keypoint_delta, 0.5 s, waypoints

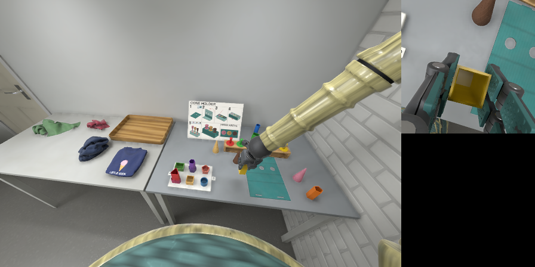R 233 597 425, 2 94 33, 100 -1 -5, 33. Base. Camera 1569, 0 66 75, 100 0 0

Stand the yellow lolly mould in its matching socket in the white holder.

R306520493510500503494501498 B500500500
